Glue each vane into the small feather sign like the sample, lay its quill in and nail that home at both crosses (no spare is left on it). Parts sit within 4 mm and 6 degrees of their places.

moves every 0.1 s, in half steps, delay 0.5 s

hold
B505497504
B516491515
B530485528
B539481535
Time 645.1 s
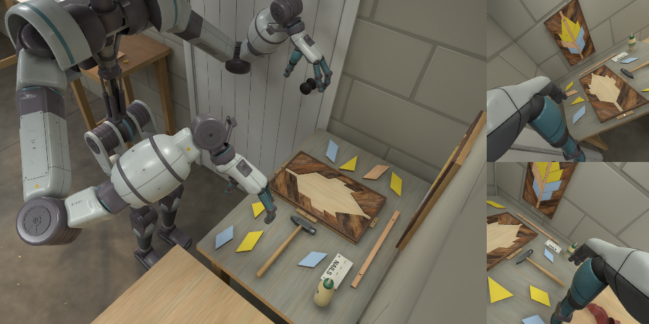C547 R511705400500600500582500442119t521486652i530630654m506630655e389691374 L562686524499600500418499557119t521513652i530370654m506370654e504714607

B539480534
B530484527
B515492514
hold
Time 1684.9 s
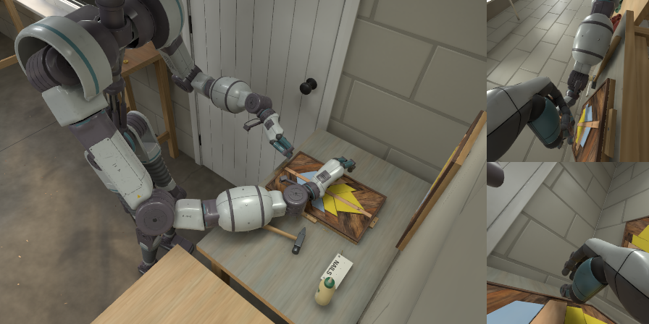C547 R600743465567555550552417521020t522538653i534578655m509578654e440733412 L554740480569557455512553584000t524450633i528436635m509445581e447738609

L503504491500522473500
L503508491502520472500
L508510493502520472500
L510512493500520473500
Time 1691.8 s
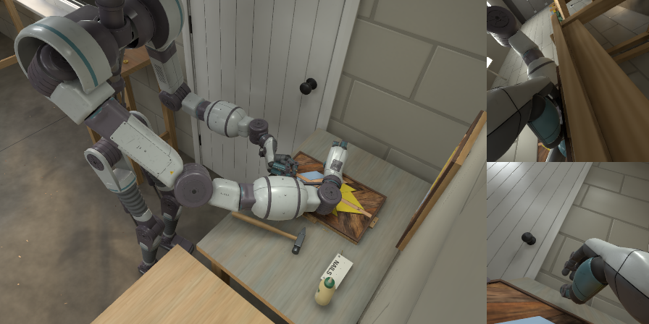C547 R597744489528555579532417546020t522538653i534578655m509578654e469714424 L559753473588507452546520587000t523450632i528436635m509445581e432749585

hold
R503472491
R506444479t500498500i500502500m500502500
R503432462497506503500t500495500i500505500m500505500e483492442
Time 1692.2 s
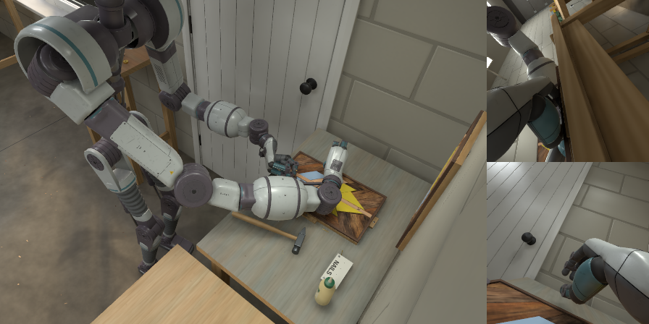C547 R597744489528555579532417546020t522538653i534578655m509578654e469714424 L559754473588507452546520587000t523450632i528436635m509445581e432749585

R495442449494512508500t500492500i500508500m500508500e465500425
R487458441493520512500t500491500i500508500m500508500e447506413
R482476441490526515500t500494500
R480486439489530518500i500503500
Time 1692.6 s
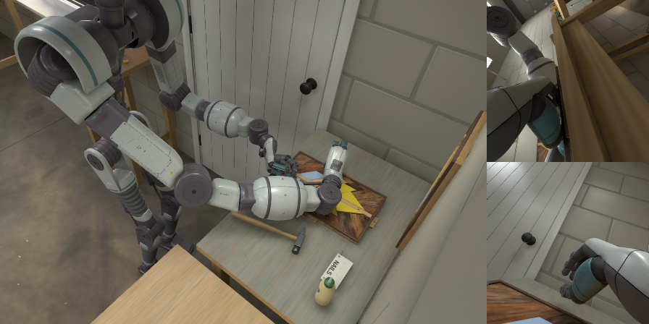C547 R597740488528555579532417546020t522538653i534578655m509578654e469714421 L559754473588507452546520587000t523450632i528436635m509445581e432749585

R479488437489530518500
R477490436491530517500
R479488437489528518500e463434396
R483488442489526518500e477410396
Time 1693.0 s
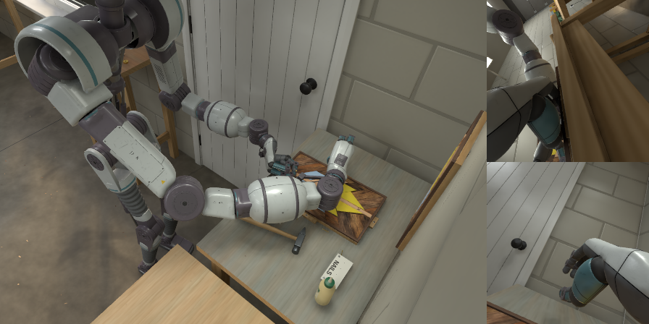C547 R596730477532561572543423547038t521529653i534587655m509587654e460714403 L559754473588507452546520587000t523450632i528436635m509445581e432749585

R484488446490526515500e490390403
R484498455491522513500
R488492460493518511500
R488496468495514512500e499430463
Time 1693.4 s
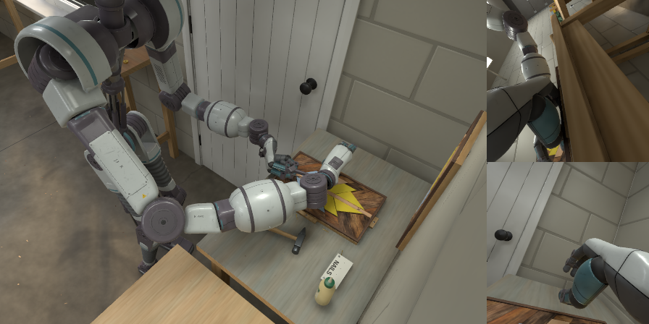C547 R592728463538572559563434541041t521527653i534589655m509588654e450706382 L559754473588507452546520587000t523450632i528436635m509445581e432749585

R489496470495514512500e484484482
R484502467491518513500e469532495
R480500454488524516500
R478502446489530518500
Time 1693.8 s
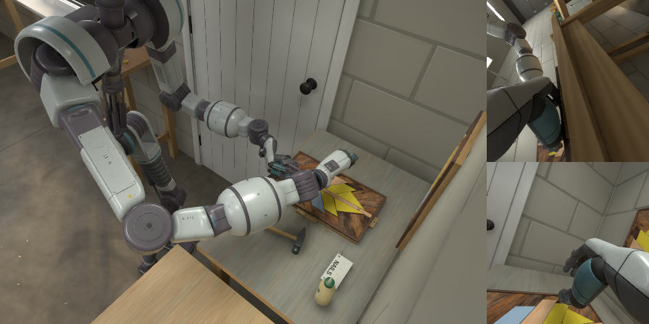C547 R589726452539580546576444533041t521527653i534589655m509588654e449683364 L559754473588507452546520587000t523450632i528436635m509445581e432749585

R476506447489532518500
R472514448487530519500
R469516451487530519500
R466522456487530519500
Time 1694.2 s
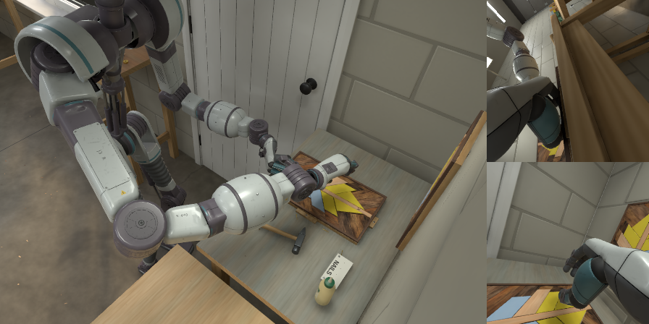C547 R586726444537585537584452526041t521527653i534589655m509588654e443685362 L559754473588507452546520587000t523450632i528436635m509445581e432749585

R465526460487530519500
R463530461487530520500e494502500
R462534463485530521500e498500499
R460538464485530521500e501504502
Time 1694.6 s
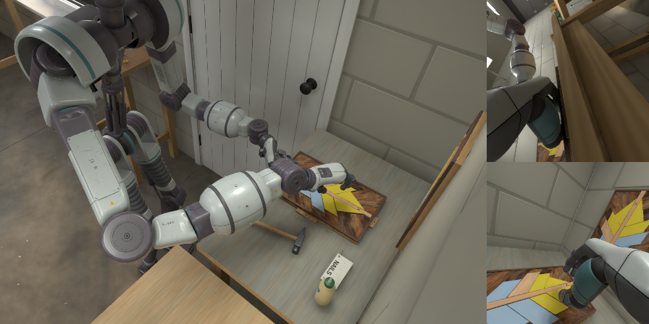C547 R580728432532592521594466509041t521527653i534589655m509588654e437691361 L559754473588507452546520587000t523450632i528436635m509445581e432749585

R459542466487528520500e502508506
R460538464487528520500e504506505
R459538466487528520500e509506508
R464536471489526520500e509506508
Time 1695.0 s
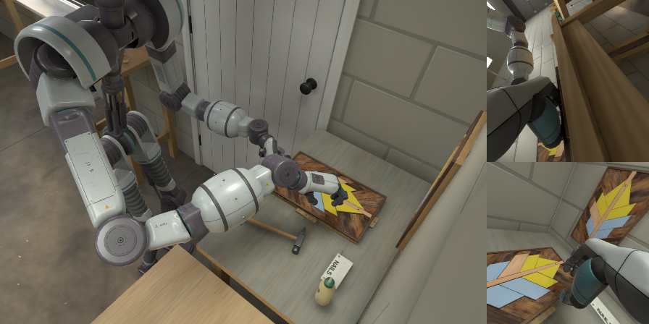C547 R572734422522597507597478490041t521527653i534589655m509588654e434693361 L559754473588507452546520587000t523450632i528436635m509445581e432749585

R475526478490520515500
R486516488493510511500
hold
R498502501499500502500
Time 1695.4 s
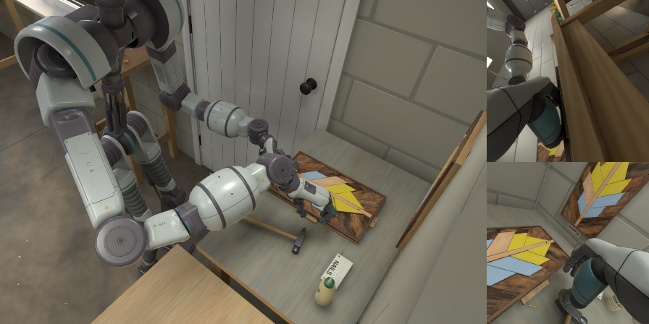C547 R563741413509599495595490470041t521527653i534589655m509588654e434694362 L559754473588507452546520587000t523450632i528436635m509445581e432749585

hold
hold
R502516499
R503538495501502502500
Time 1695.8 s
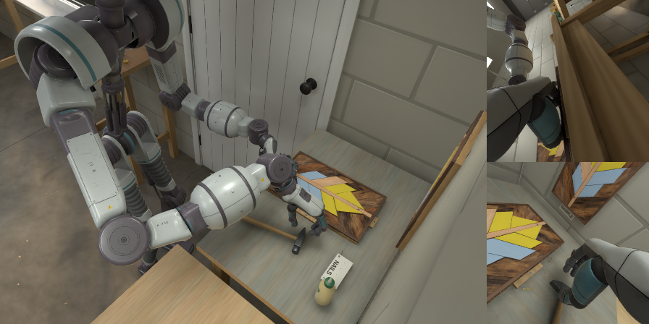C547 R557746409500599489591496459041t521527653i534589655m509588654e435695363 L559754473588507452546520587000t523450632i528436635m509445581e432749585

R501546496
R501534496
R501524498
R500522500
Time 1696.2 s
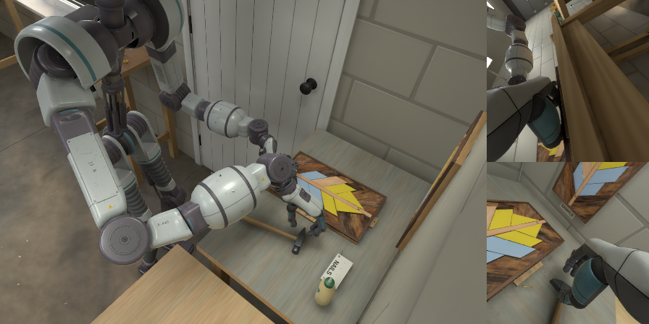C547 R557747409499599488591496459041t521527653i534589655m509588654e435695363 L559754473588507452546520587000t523450632i528436635m509445581e432749585

R500518500
hold
hold
Rt500502500i500498500m500498500
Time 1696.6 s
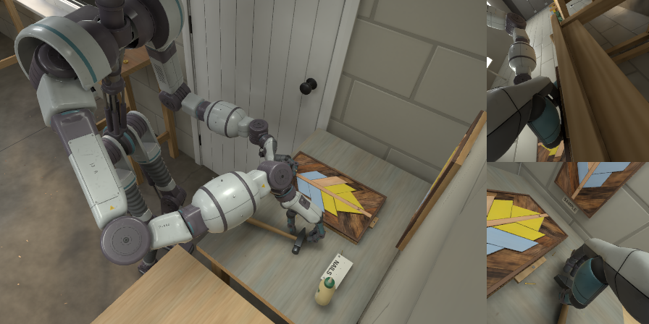C547 R557755408498599488591497458041t521527653i534589655m509588654e435698365 L559754473588507452546520587000t523450632i528436635m509445581e432749585

Rt500505500i500495500m500495500
Ri500495500
Ri500494500m500495500
Rt500505500i500494500m500495500
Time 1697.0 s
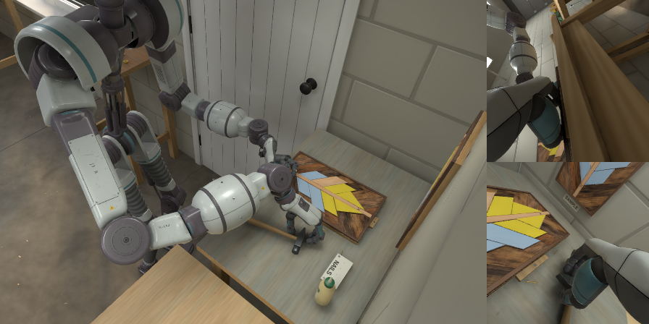C547 R557756408498599489591497458041t521527653i534589655m509588654e434699365 L559754473588507452546520587000t523450632i528436635m509445581e432749585

Ri500494500m500495500
Rt501505500i500494500m500495500
Rt501505500i500494500m500495500
Rt501506500i500493500m500500499
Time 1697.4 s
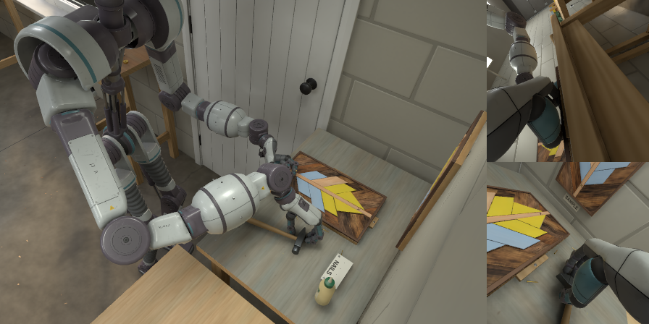C547 R557756408498599489591497458034t521529653i534584655m509583654e434699365 L559754473588507452546520587000t523450632i528436635m509445581e432749585

Rt500505500i500493500
Rt500502500i500492499m500502500
Rt500499500i500491499
Rt501509498i499493498m500497500
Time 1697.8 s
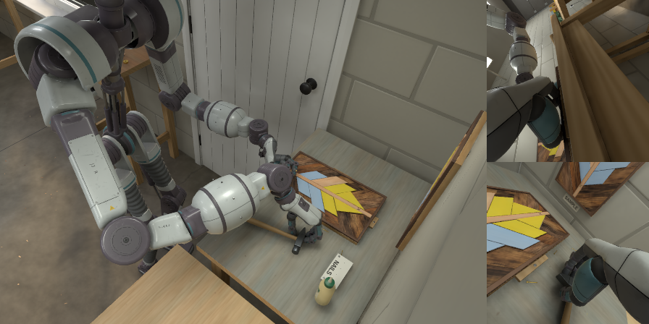C547 R557756408498599489591497458023t521534653i534578655m509578655e434699365 L559754473588507452546520587000t523450632i528436635m509445581e432749585

Rt502523493i497488495m499491496
Rt504536486i496483492m499485493
Rt504537485i496480491m499486493
Ri496479491m499485493
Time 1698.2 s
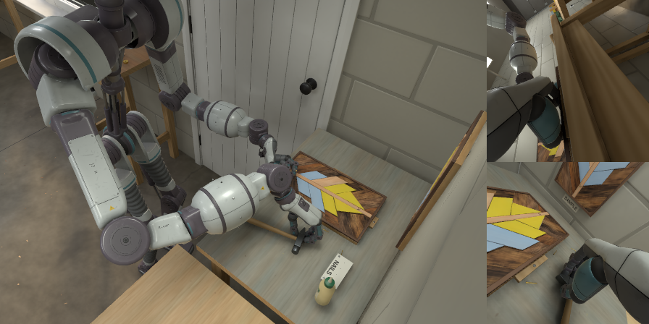C547 R558756408499599489591496458019t521537654i535573656m509579654e434699365 L559754473588507452546520587000t523450632i528436635m509445581e432749585

hold
hold
hold
R498490501e505490494
R498476501e506484492
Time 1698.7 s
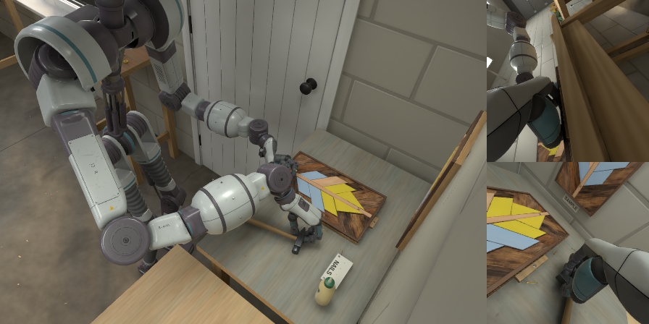C547 R558756408499599489591496458014t521540653i535572655m508576653e434699365 L559754473588507452546520587000t523450632i528436635m509445581e432749585

R502464499e506482492
R502464499
R501478502
hold
hold
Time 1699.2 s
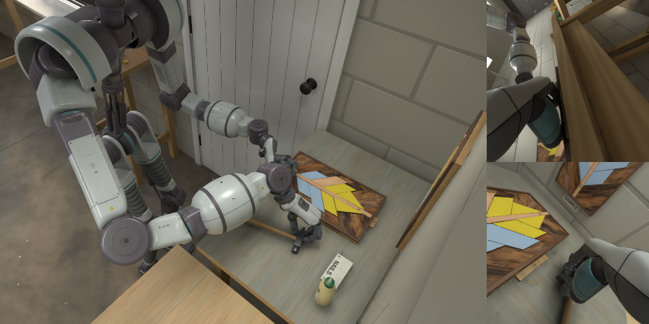C547 R557754408499599488591496458014t521540653i535572655m508576653e435698364 L559754473588507452546520587000t523450632i528436635m509445581e432750585

R500500500i495480492m500487494
R500496500501500502500
R499488498509498502500
R499478496521494500500
